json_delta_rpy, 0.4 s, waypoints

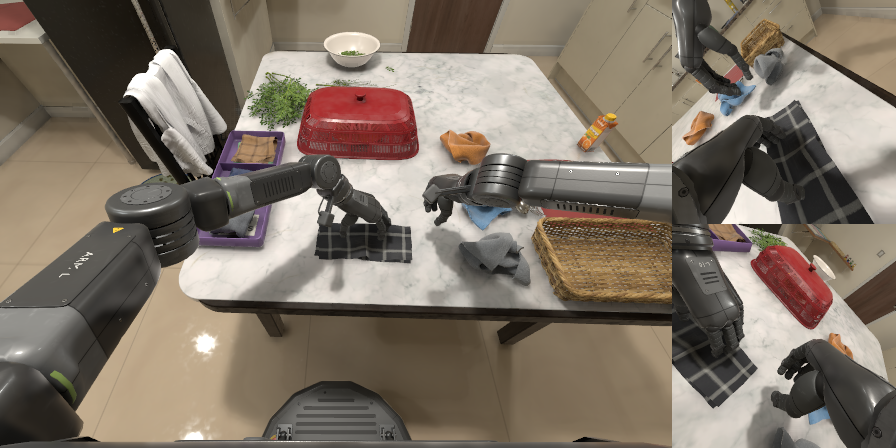R 507 -229 106, -4 -1 -100, 98 20 -4, 26, tips 15 27 124, 21 67 125, 4 68 125, -13 68 122, -28 70 110. L 503 -67 30, 0 1 -100, 2 100 1, 77, tips 15 -1 125, 21 -93 126, 4 -93 125, -13 -93 122, -28 -94 107. Base. Head 0 52. Camera 79 -2 642, 60 0 -80, 0 -100 0

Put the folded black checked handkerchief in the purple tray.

{"right": {"position": {"x": 0.0, "y": 0.0, "z": -0.2}, "thumb": {"thumb_x": 0.0, "thumb_y": 0.5, "thumb_z": 0.0}, "index": {"index_x": 0.0, "index_y": 0.1, "index_z": 0.0}, "middle": {"middle_x": 0.0, "middle_y": -0.4, "middle_z": 0.0}, "ring": {"ring_x": 0.0, "ring_y": -0.7, "ring_z": -0.1}, "little": {"little_x": 0.0, "little_y": 0.2, "little_z": 0.0}}, "left": {"position": {"x": 6.8, "y": -4.5, "z": 4.5}, "rotation": {"roll": -0.7, "pitch": 0.1, "yaw": -2.5}, "grip": 0.69, "thumb": {"thumb_x": 0.0, "thumb_y": -4.1, "thumb_z": 0.0}, "index": {"index_x": 0.0, "index_y": 4.4, "index_z": 0.0}, "middle": {"middle_x": 0.0, "middle_y": 6.9, "middle_z": 0.0}, "ring": {"ring_x": 0.0, "ring_y": 6.5, "ring_z": 0.0}, "little": {"little_x": 0.5, "little_y": 6.2, "little_z": 1.9}}, "base": {"forward": 0.1, "left": 0.1, "turn_left": 0.0}, "head": {"pan": -0.1, "tilt": -0.1}}
